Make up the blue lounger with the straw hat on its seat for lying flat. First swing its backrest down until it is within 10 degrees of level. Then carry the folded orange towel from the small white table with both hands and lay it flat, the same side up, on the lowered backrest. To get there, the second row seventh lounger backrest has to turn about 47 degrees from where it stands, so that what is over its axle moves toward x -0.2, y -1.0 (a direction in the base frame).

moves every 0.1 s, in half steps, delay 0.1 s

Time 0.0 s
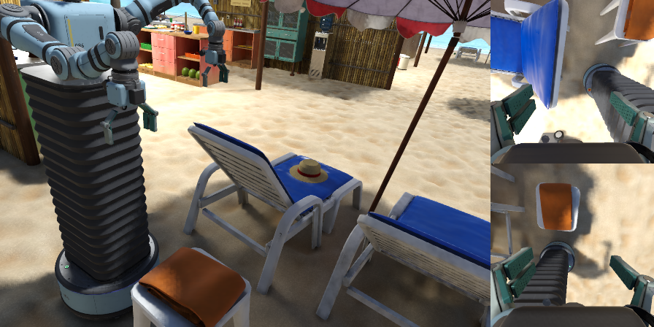C527 R427585450500600500445500417120e379547481 L470585609500600500445500417120e434493643

hold
L502498501
L513490507499502494500
L528476515498506489500
L546460528497508483500
L563444543497508476500
L574434555498508469500
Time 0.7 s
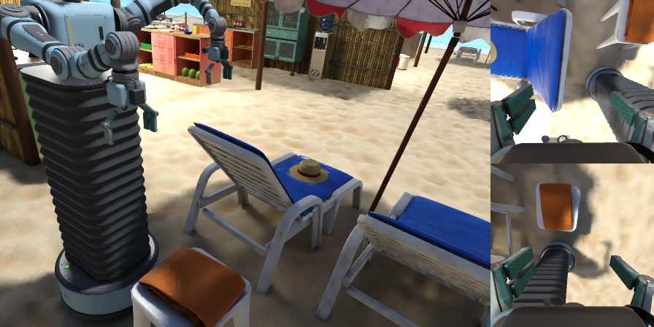C527 R427585449500600500445500417120e379546481 L475580612507600498442503419120e431494648

L579430569498508464500
L578428580501506464500
L576432586503502465500
L567442585503498468500
L559456579503496472500
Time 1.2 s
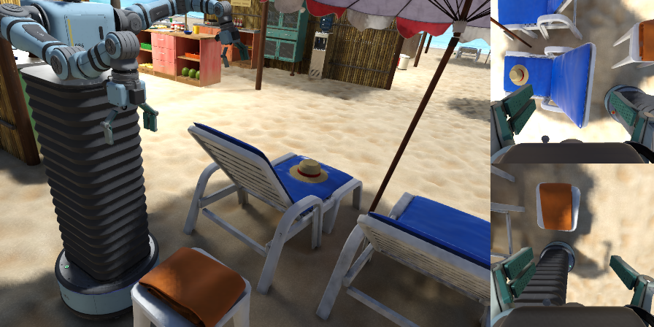C527 R427585450500600500445500417120e379546481 L495562630535594494440517422120e423509664

L549470565504494478500e516606502
L542484545502494484500e534600477
L536492521500498493500e542586461
L531498498500500497500e548566446
L527496480497502500500
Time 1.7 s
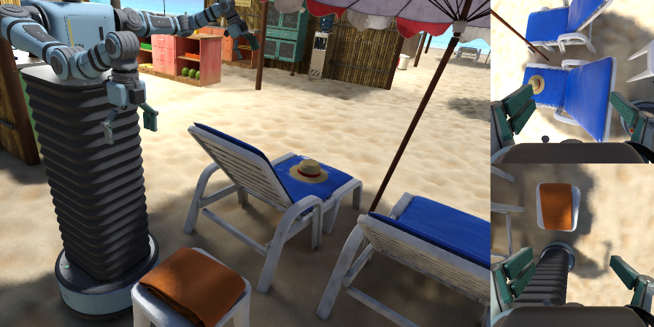C527 R427585450500600500445500417120e379547481 L507555644549587493445525421120e428533663

L522494466498504503500
L515488462498506503500
L508488464500506503500
L504490474500504503500
L503492485
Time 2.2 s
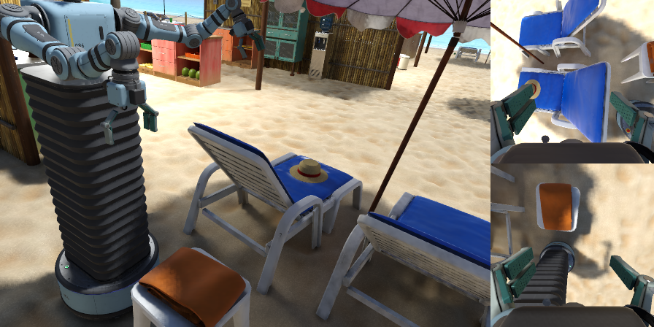C527 R427585449500600500445500417120e379546481 L512553637546588488440521423120e439540648

L502496494500502500500
hold
hold
hold
R498502499 L500502500
R498506499e500508500 L498506499e499508502
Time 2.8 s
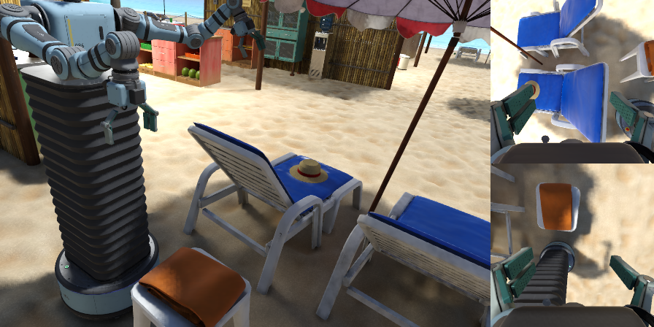C527 R427585450500600500445500417120e379546481 L513552635546588488439521424120e441540645

R498514499e500516500 L497514500e499516502
R500522500e500524500 L499522502e500524500
R500528500e500530500 L500528500e500530500
R500536500e500536500 L500536500e500536500
R500544500e500544500 L500544500e499542502
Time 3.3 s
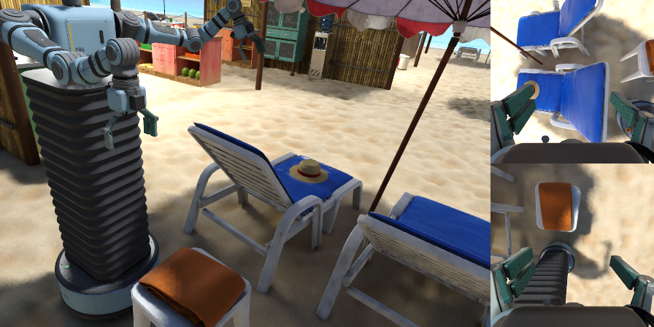C527 R427590450500600500445500417120e379551481 L513556635546588488439521424120e441545646

R500548500e500546500 L498548499e497546505
R500548500e499548502 L498548499e497546505
R499546502e500546500 L500546500e498544503
R499542502e500542500 L500542500e499542502
R500538500e500538500 L498536499e500540500
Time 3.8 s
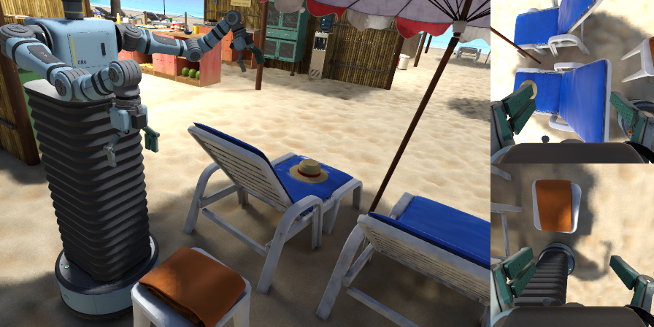C527 R427603450500600500445500417120e379565481 L513570635546588488439521424120e440558647

R498538499e500540500 L497538500e500540500
R498540499e500542500 L500540500e500542500
R498542499e500542500 L500540500e500542500
R500540500e500540500 L500538500e501540498
R500536500e500538500 L500536500e500540500
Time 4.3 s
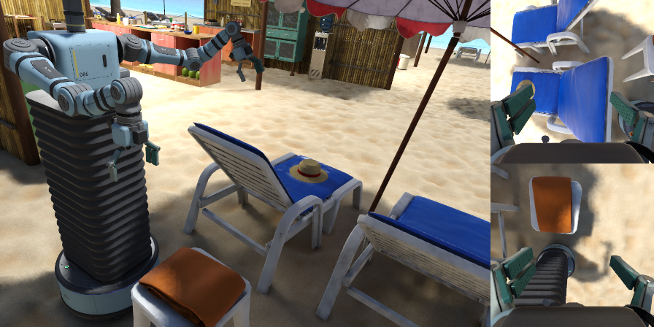C527 R427613450500600500445500417120e379574481 L513580635546588488439521424120e440567647

R500538500e500540500 L498538499e500540500
R500538500e500540500 L498538499e500540500
R500540500e500540500 L500540500e500542500
R500540500e500540500 L500540500e500542500
R500538500e500540500 L500540500e500540500
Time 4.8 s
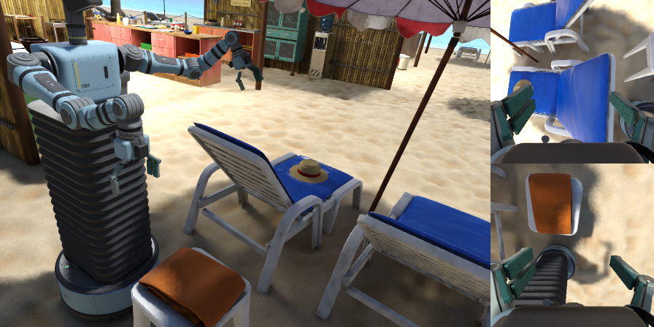C527 R427623450500600500445500417120e379584481 L513590635546588488439521424120e440577646

R500538500e500540500 L500540500e499540502
R500540500e500542500 L499540502e499540502
R500540500e500542500 L497538500e500540500
R498544499e500544500 L498542499e500544500
R498542499e500544500 L500542500e500544500
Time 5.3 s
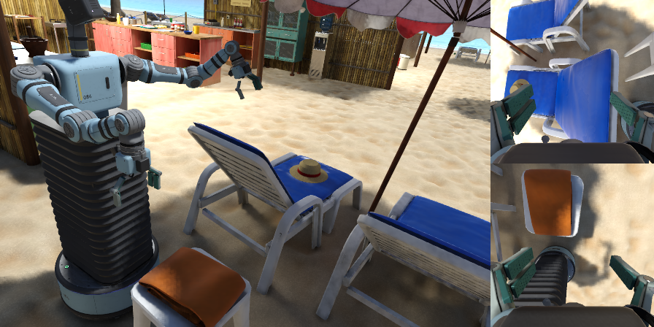C527 R427634450500600500445500417120e379594481 L513601635546588488439521424120e440588646

R500542500e500544500 L500544500e500544500
R500544500e500544500 L500544500e500544500
R499542502e500544500 L500542500e500542500
R500540500e500542500 L500540500e499540502
R500540500e500540500 L498538499e500540500
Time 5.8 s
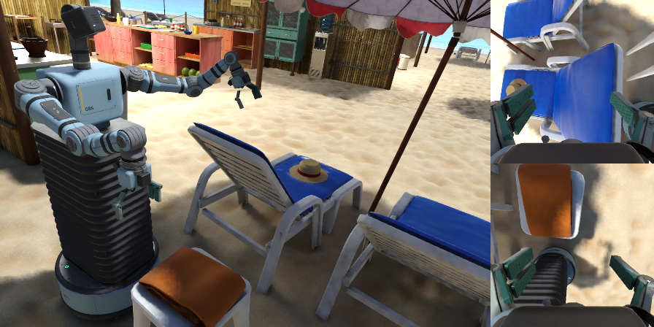C527 R427645450500600500445500417120e379606481 L513612635546588488439521424120e440599646

R498540499e500540500 L498538499e500542500
R498542499e500544500 L500542500e499544502
R500542500e500542500 L500542500e500542500
R500542500e500542500 L500542500e500542500
R500540500e500540500 L500540500e500542500
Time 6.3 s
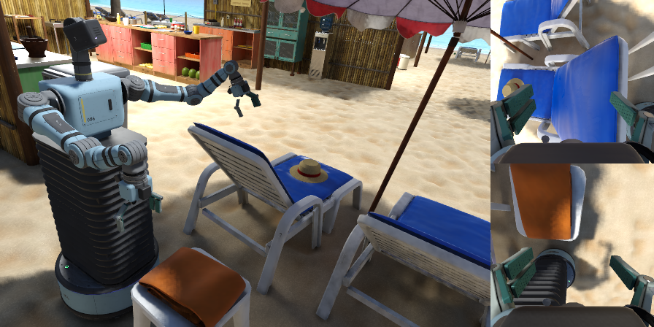C527 R427656449500600500445500417120e379617481 L513623635546588488439521424120e440610646

R500540500e500542500 L500540500e499542502
R500540500e500542500 L498540499e500542500
R500540500e500542500 L498540499e500542500
R500538500e500542500 L500538500e501542498
R500532500e501538498 L500532500e503538495
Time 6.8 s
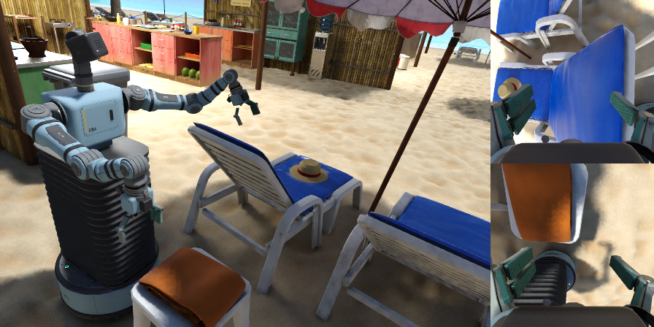C527 R427667450500600500445500417120e379627481 L513633635546588488439521424120e440621646

R500526500e501532498 L500526500e503532495
R500518500e500520500 L500516500e502520497
L500510500e500510500
Le499504502
R497502500
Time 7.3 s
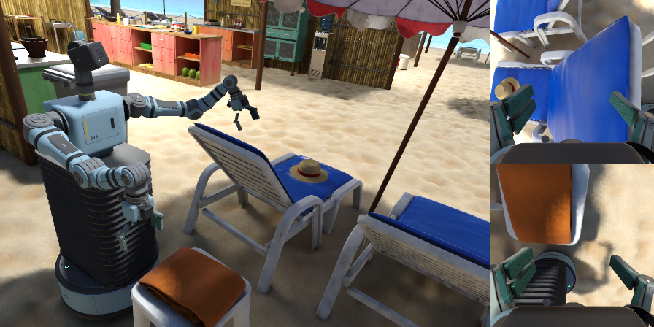C527 R427672450500600500445500417120e379634481 L513639635546588487439521424120e441628645

hold
hold
hold
L499518502502500504460
L499536502506500509460
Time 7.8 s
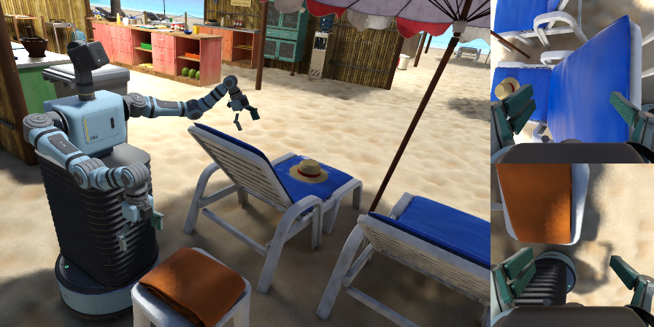C527 R427672450500600500445500417120e379634481 L513639635546588488439521424120e441628645

L499546502507500510460
L499546502507500510460
L497546500507500510460
R500500500 L497544500507498510460
L497542500507498510460
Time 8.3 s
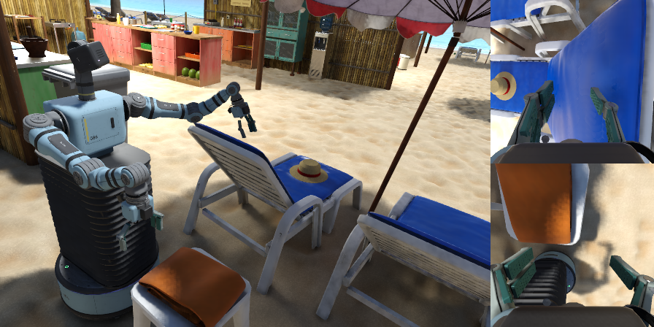C527 R427672450500600500445500417120e379634481 L513650635538592493437520425056e441631643

L496542499507500510462
L492536494505500506500
L488530489504500505500
L484524484
L481522482
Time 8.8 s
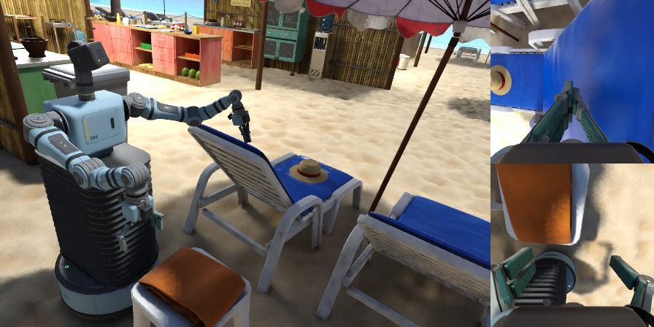C527 R427672450500600500445500417120e379634481 L511660634531595498436519425000e441636641

L479524478
L474526474
L464538462496502502500
L457548454
L451556448495502504500
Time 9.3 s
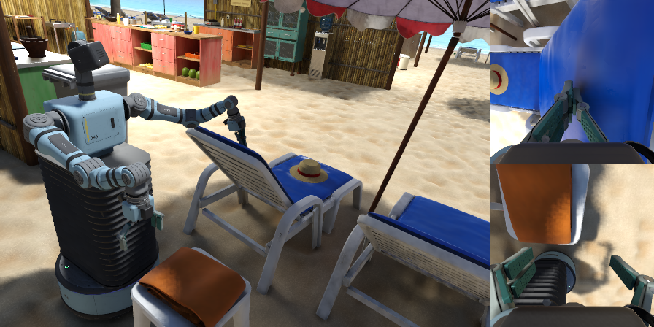C527 R427672450500600500445500417120e379634481 L506666628532595499437520425000e437640646

L450558447
L446566442495502504500
L444570440495502504500
L444574440
L444578440495500504500
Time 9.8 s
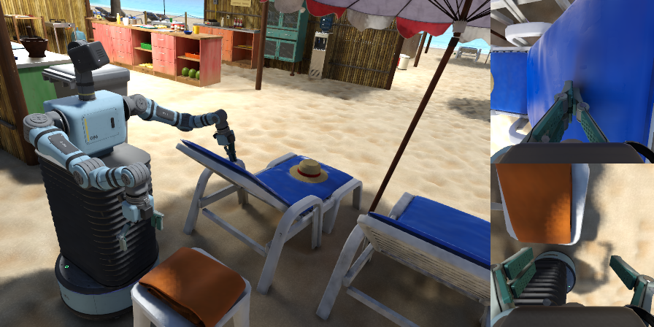C527 R427672450500600500445500417120e379634481 L493682616533595497436519426000e429649650

L446580442493500503500
L449582444492502504500
L451584445
L456584451
L455594450495502504500
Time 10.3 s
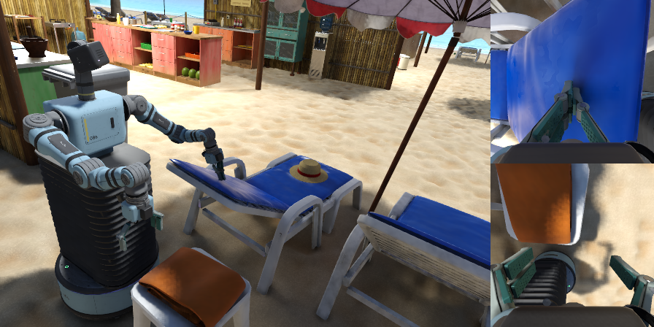C527 R427672450500600500445500417120e379634481 L481702602532594494436517425000e419665644

L456594451
L458592455494500501500
L461592458494500501500
L465594463
L467598464496502502500
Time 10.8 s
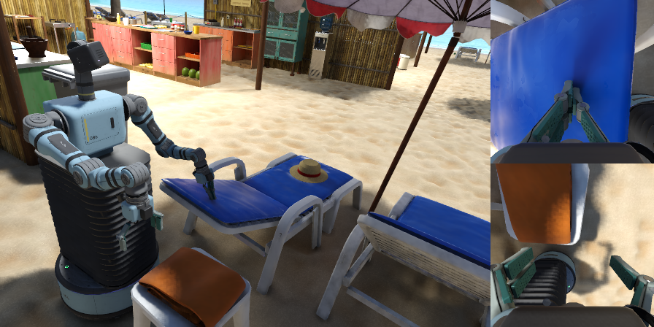C527 R427672450500600500445500417120e379634481 L469728590532594490435514425000e402681630

L469600468
L473596473497500500500
L474594474494500501500
L477586476
L483568483
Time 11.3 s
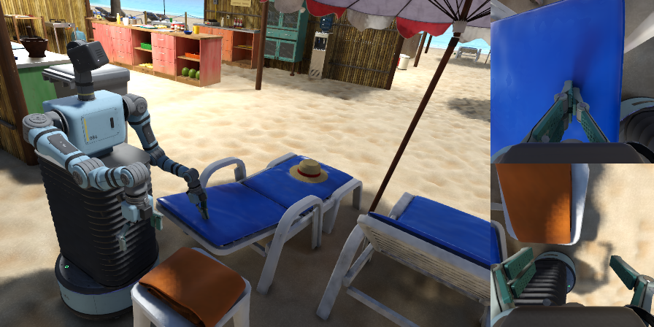C527 R427672450500600500445500417120e379634481 L463750583531594488434512425000e395686621

L488550489
L493530493
hold
L500502500
hold
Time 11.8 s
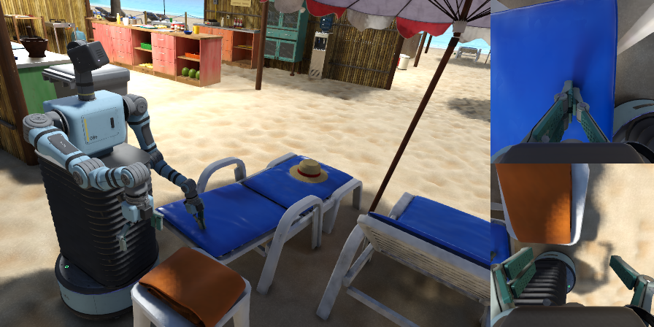C527 R427673450500600500445500417120e379634481 L460762581530594487434511425000e393687616

hold
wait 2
L503500500
hold
L502500501
hold
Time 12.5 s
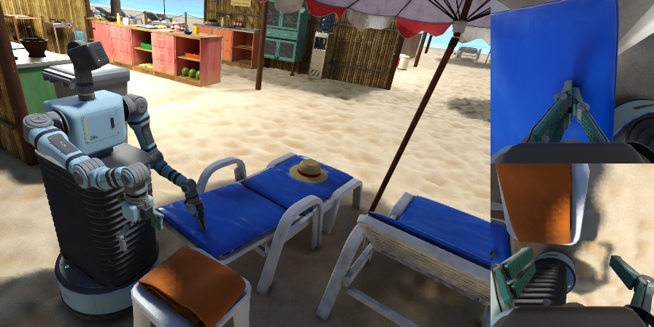C527 R427673450500600500445500417120e379634481 L461762581530594487434511425000e394687616

hold
R510518497507502490489 L509470470488496506500
R518536496515504479477 L519440440475490514500
R522546494517508473500 L525424424470486518500
R522542494518508471472 L525426424470486518500
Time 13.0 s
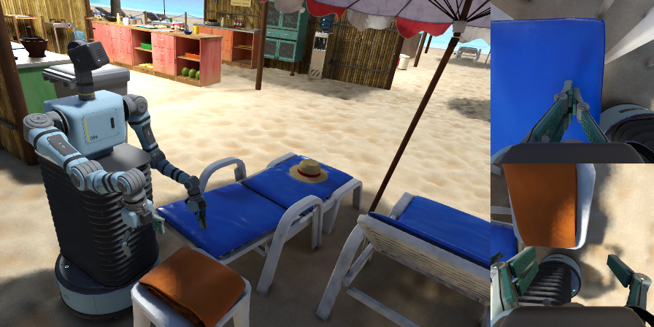C527 R429677449509599506444510418106e378636479 L463754573526594478438499422000e396686615

R522536494518510471500 L525426424470486518500
R519528494518512471487 L524426426470486518500
R517526493518514471500 L524426426469486519500
R517522490520516472485 L525424424467486518500
R515518486520518472500 L525424424467486518500
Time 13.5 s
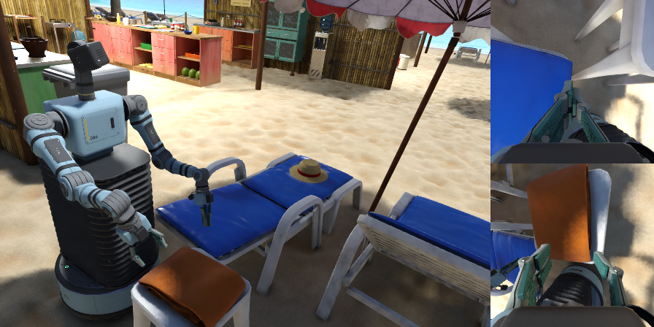C527 R435686448534592520442537428072e371643475 L469735554515589457451469419000e407683609

R513514485520518472485 L525424424467486518500
R510508483520520472500 L524424426470488518500
R507506480520520472486 L524424426470488518500
R504504478519522474500 L524428429471486516500
R503500475517522476487 L526428430470486515500
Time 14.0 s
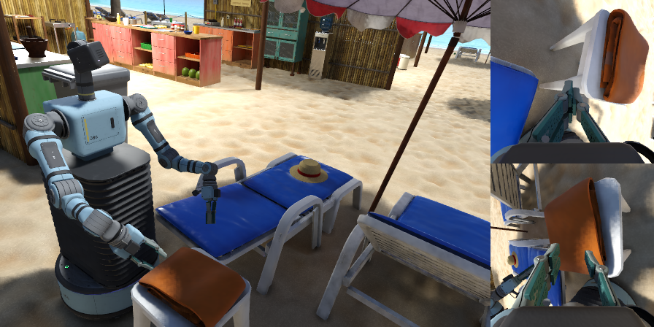C527 R438688443560575527443564449041e361650470 L476714533508575435470439426000e419676599

R501496471517522476500 L523430433470488515500
R498494469519524477486 L522430432471488516500
R494492464519526477500 L522428432471486516500
R491492464518524478487 L522430435472486515500
R488490462518524478500 L523430433472486515500
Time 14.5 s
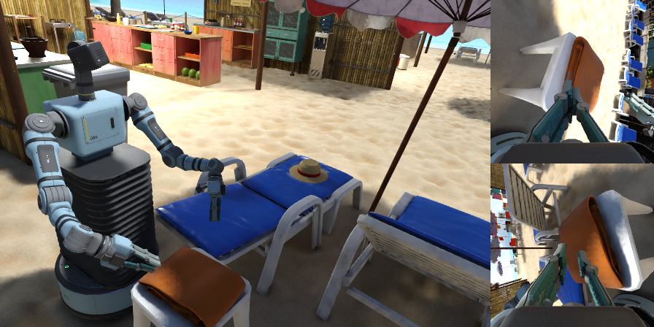C527 R437687435579557523449582472012e353654467 L482696515507558419488420442000e425669591

R486488458517526480488 L522432435472488515500
R483488456518526481500 L522432435472488515500
R481488457517524483500 L520438441475488514500
R488492472511516488500 L514460463483490510500
hold
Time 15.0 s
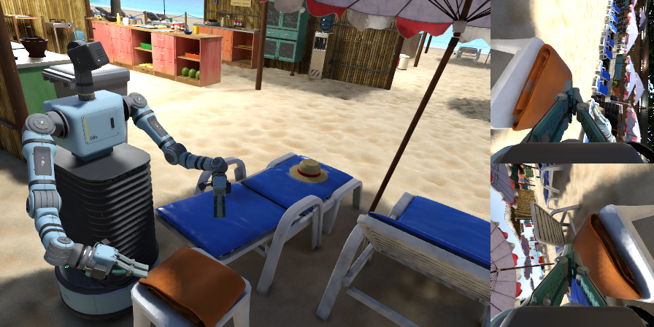C527 R433684425590542513459591494000e346656465 L487681500509542409503409458000e429662583

R500500500
hold
hold
R500506500e499510502 L500506500e500508500
R500520500e499524502 L500520500e501520498
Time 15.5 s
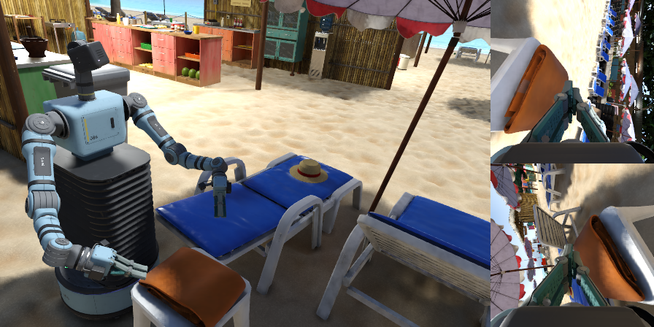C527 R433684424590541513460591495000e345657465 L487681500510540409504408460000e429661583

R500536500e499538502 L500536500e501536498
R500546500e500544500 L500546500e500544500
R500556500e502546501 L500556500e500546500
R500556500e502546501 L500556500e500546500
R500548500e500546500 L500548500e500544500
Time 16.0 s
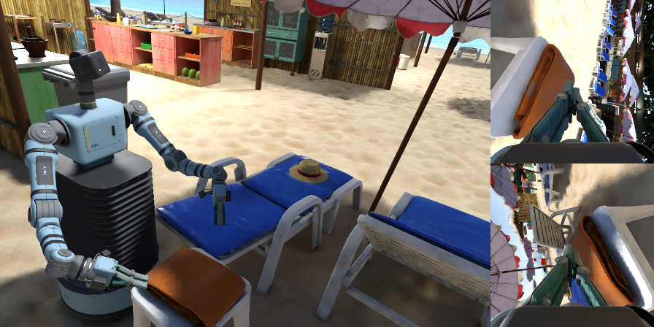C527 R433697424590541513460591495000e345668465 L487694500510540409504408460000e429672583

R500542500e500546500 L500542500e500544500
R500540500e500546500 L500540500e500544500
R500542500e500546500 L500542500e500544500
R500542500e500544500 L500542500e500542500
R500542500e500542500 L499542502e500542500
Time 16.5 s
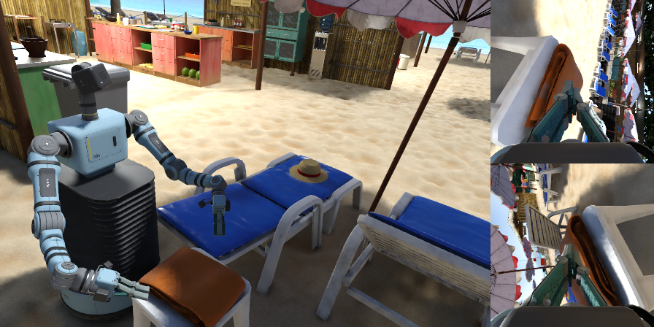C527 R433708424590541513460591495000e345680465 L487705500510540409504408460000e429684582

R500540500e500542500 L499540502e500540500
R500536500e498542499 L500538500e500540500
R500528500e496542499 L500528500e501538498
R500514500e497526500 L500514500e501524498
hold
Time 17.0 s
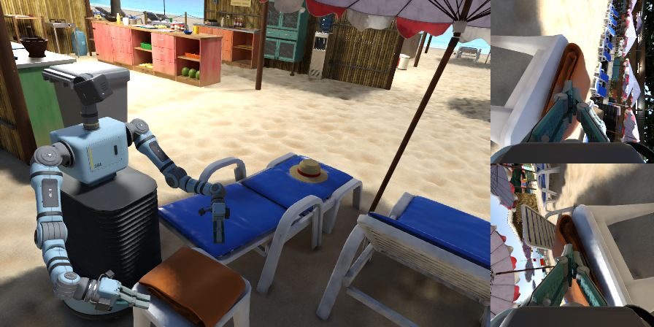C527 R433716424590541512459591495000e345688465 L487713500510540409504408460000e429693582

hold
hold
hold
R502530514 L486528495
R504556525 L475554490
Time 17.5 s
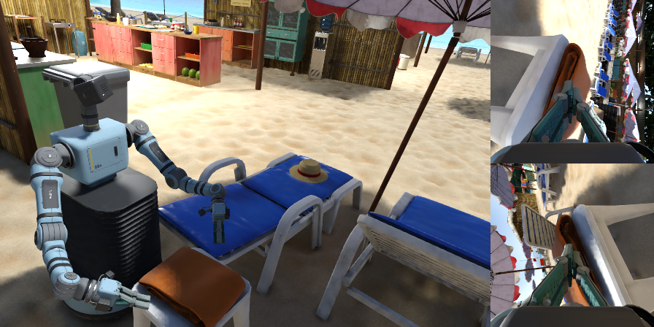C527 R433716424590541512460591495000e345690465 L487713500510540409504408460000e429694582

R508564530 L472564485500498500500
R509554531500498500500 L473556483
R511536530 L477536484
R512522528 L480522483
R511510533 L489510495
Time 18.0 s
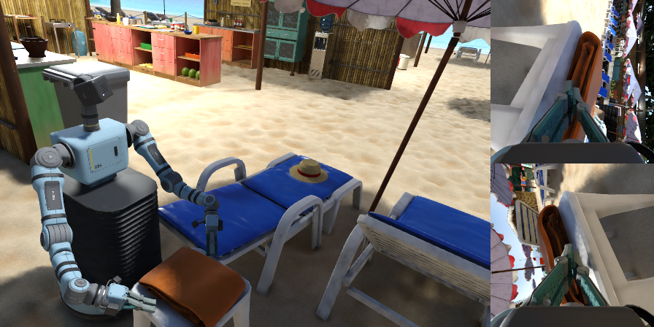C527 R436730432590541513460591494000e346694470 L480727496510540409504408460000e424698581

R511504540 L496504512
R508504550500500500500 L499502532
R510504561500500500500 L500502544500502500500
R512504565 L502502548
R513504568 L505502548
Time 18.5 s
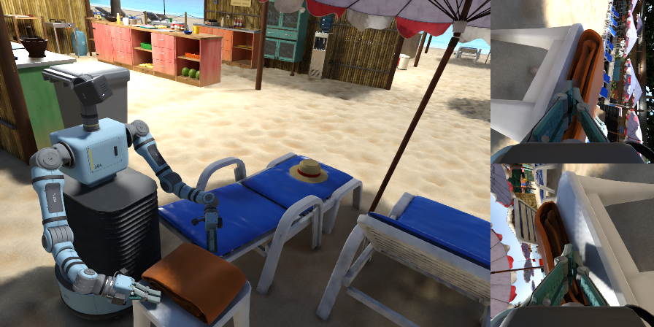C527 R437730443591541512459591494000e342702477 L480727503511540409503409460000e422702585

R511504567 L505502548500504503500
R511504567501500498500 L505502548
R512504565 L505502548
R509504566 L503502547500502500500
R511504564502498501500 L503502547
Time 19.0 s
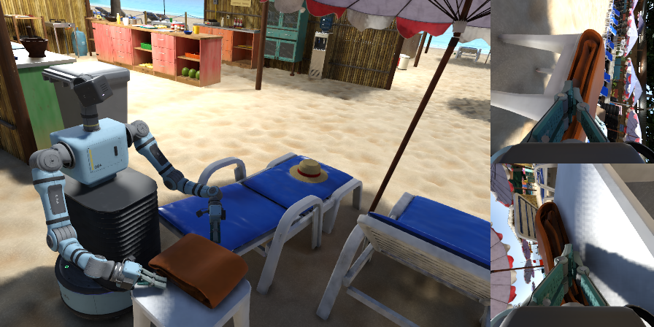C527 R439730459591540510460592495000e339712489 L483728519509541409503409459000e424705598

R510504561 L505500545
R509502543 L502500528499502502500
hold
hold
R502500504500500500500
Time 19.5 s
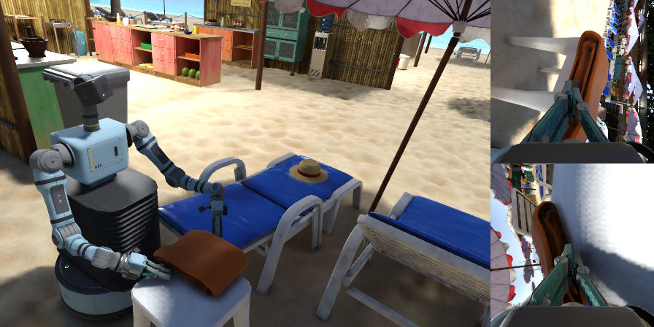C527 R440731467591541511459591495000e339714495 L484728526508541409503409459000e424705604

hold
L498496496
R503500502
R502500501 L500496497497500500540
R492500494501498498500 L507498507497500500540
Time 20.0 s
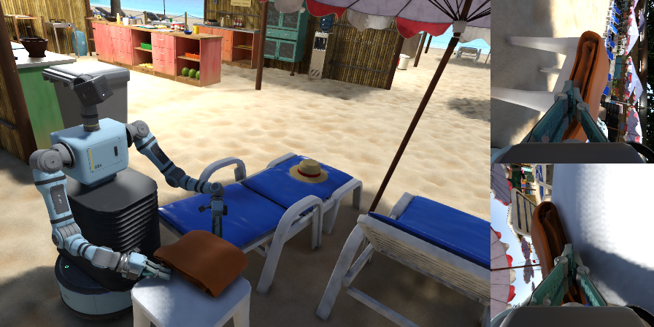C527 R440731467591541510459591495000e339714496 L484728526508541409503409459000e424705604

R478500489501496498512 L512500518497502500540
R457500511502490494500 L510500517496502499540
R442500542504482488527 L504502508493504500540
R436502562503478485500 L497504500491504499540
R433506570503478485528 L497504498490504500540
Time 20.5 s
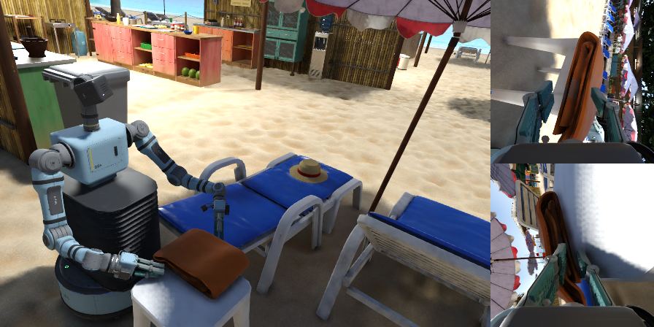C527 R431730472592535519466594493025e330716495 L485728529506537407502407463075e426704605

R441506566505478486500 L497506498490504500531
R453508555504480491540 L498506499493504500515
R465508542503484492532 L498506499493504500500
R472508532502488494540 L496506499493504500500
R479508526503490495539 L496508499493504500500
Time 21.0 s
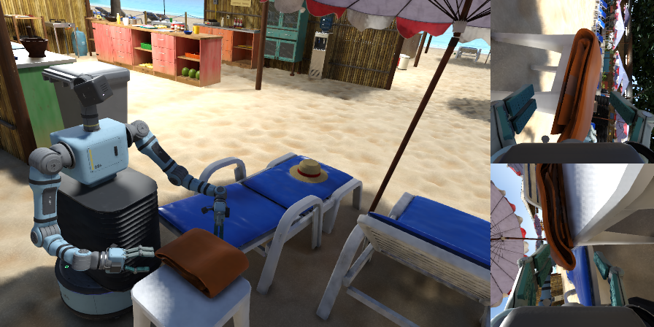C527 R418732486591525533476597491085e316718500 L485730528503529404501404471118e427702604

R488508523503492495523 L496508495496502499500
R505506523 L494504481
R523504526 L491502469498500499500
R535500527 L488500459
R537500527 L487500456500500500497
